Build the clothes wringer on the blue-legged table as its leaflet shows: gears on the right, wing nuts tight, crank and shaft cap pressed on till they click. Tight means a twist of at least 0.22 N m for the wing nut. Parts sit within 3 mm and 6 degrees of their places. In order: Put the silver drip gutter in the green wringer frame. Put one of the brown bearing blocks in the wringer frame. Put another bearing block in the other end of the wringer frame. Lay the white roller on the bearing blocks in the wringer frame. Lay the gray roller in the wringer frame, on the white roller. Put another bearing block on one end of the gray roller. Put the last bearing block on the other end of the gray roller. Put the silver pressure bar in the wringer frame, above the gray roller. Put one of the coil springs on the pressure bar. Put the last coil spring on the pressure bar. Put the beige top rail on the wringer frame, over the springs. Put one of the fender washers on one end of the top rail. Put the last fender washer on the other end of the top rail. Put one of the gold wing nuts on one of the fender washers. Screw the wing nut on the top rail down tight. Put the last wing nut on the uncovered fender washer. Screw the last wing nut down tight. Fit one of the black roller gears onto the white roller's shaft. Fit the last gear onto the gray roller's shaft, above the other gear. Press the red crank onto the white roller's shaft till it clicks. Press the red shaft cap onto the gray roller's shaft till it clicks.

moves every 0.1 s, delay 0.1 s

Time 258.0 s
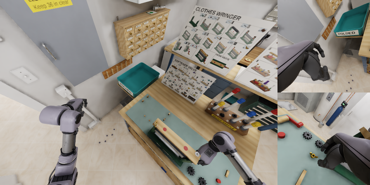C555 R603691246498600498430497429030t515525624i522569626m505569626r489541566l473538559e621624190 L410639312497600504513504401018t516476608i523431610m505456574r489460566l473462560e412646225 E500555

hold
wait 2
R500500500
R499501499
hold
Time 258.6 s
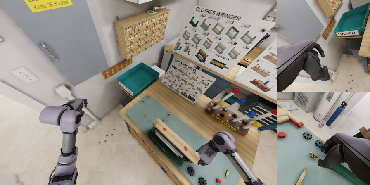C555 R603691246498600498429497429030t515525624i522569626m505569626r489541566l473538559e621624190 L410639312497600504513504401018t516476608i523431610m505456574r489460566l473462560e412646225 E500555

hold
hold
R501509494
R503518488499501500500
